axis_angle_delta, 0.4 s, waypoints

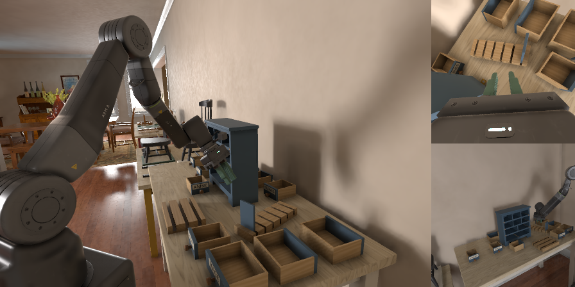R 269 527 942, 56 1 -83, -18 -97 -14, 24. Base. Camera 533 -231 1252, -38 90 -21, 93 38 -4

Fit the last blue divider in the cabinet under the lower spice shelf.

position: 8.0 -7.4 0.5; rotation: -0.04 0.77 -0.63 24.9
base: 0.0 0.0 0.0
